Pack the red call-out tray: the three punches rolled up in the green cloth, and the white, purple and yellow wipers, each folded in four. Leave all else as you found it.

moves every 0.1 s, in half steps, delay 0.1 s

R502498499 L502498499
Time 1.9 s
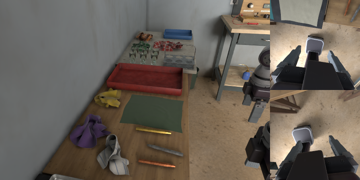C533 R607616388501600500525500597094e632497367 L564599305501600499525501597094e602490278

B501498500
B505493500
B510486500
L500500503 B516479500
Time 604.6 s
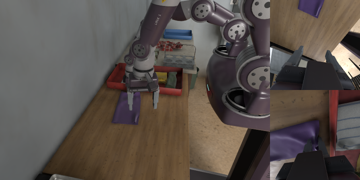C533 R491656476499600496518505598024e528540468 L504606384500600500600500509079e538489371

R502504493
R503504495500500500496
R502506493
R503506495500500500496
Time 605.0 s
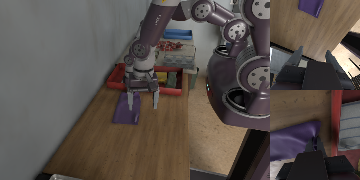C533 R491656474499600496518505598016e528540467 L504606384500600500600500509079e538489371

R503504495
R503504495500500500497
R502506493
R502506493500500500496
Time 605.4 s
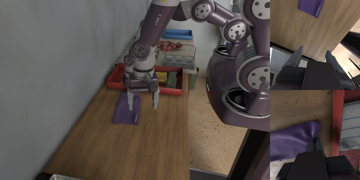C533 R490656474499600495518505598011e528540466 L504606384500600500600500509079e538489371

R502504493
hold
hold
R503506497
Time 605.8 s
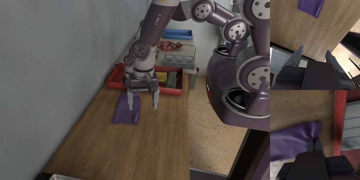C533 R490656473499600496518505598009e528540466 L504606384500600500600500509079e538489371

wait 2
R503496497500500500495
R503494497
R503484497
R503472497
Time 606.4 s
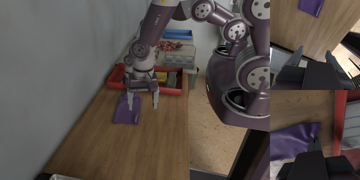C533 R491655472499600495518505598004e528540466 L504606384500600500600500509079e538489371

R503464495501500498500
R503460495501500498490
R503454495
R504448493502498499500
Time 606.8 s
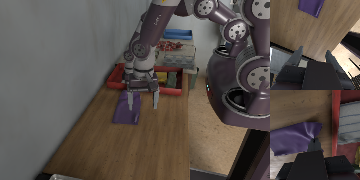C533 R491647472499600496518504598004e529533465 L504606384500600500600500509079e538489371

R504440491502496501500
R506432490502496501500
R505426488502496501500
R505420486502496501500
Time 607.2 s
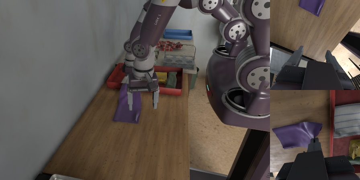C533 R491634470498600498516502599004e532522462 L504606384500600500600500509079e538489371

R506418484502496501500
R509420487502494501500
R511420495502490501500
R516422504502488501500
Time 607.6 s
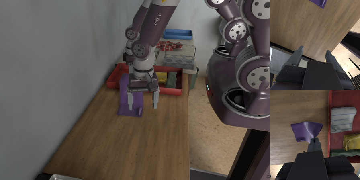C533 R493617467496600500512500599004e539509459 L504606384500600500600500509079e538489371

R523420517505484503500
R529422525505480503500
R534424534503478503500 L502498499
R536426540502476501500
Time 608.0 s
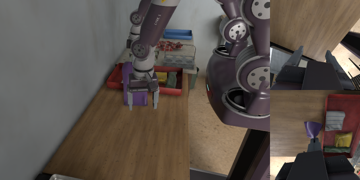C533 R498601471493600502499498600004e549496458 L504606384500600500600500509079e538489371

R536434542504474501500
R535444545504470501500
R534460549504468501500
R532474551504466499500
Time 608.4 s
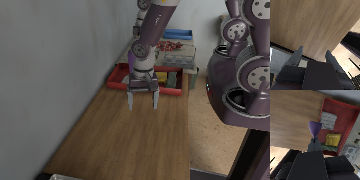C533 R505588480490600502479496598004e560488460 L504606384500600500600500509079e538489371

R533486553506464498500
R533496555506462498500
R532500558506462498500
R531498556506462498500
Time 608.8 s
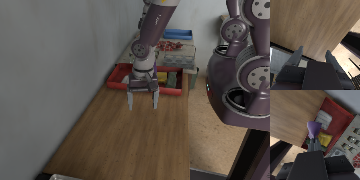C533 R511585490490599502457494590004e565486464 L504606384500600500600500509079e538489371

R533498555506460498500
R533498555506462498500
R531498556504462499500
R531498556504462499500
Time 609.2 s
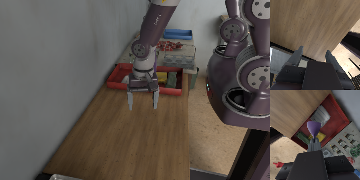C533 R517586503490600502433492574004e568486470 L504606384500600500600500509079e538489371

R531500554506464498500
R529500554506464500500
R526502553506466500500
R525504553506468500500
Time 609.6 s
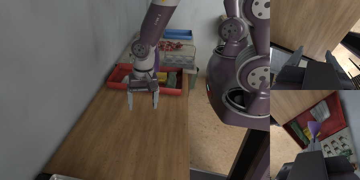C533 R523586515490599502415491552004e570487475 L504606384500600500600500509079e538489371

R521504555506470500500
R521504555504472501500
R519504549504474501500
R515504540504478501500
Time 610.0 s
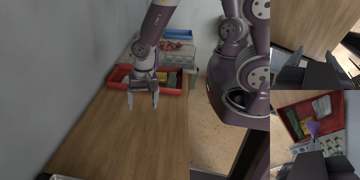C533 R528587528489599502405489529004e571490482 L504606384500600500600500509079e538489371

R510502528504484499500
R508500516504490499500
hold
R504498499
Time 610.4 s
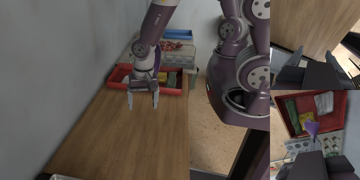C533 R530588534489599503402489518004e571492486 L504606384500600500600500509079e538489371

hold
hold
hold
hold
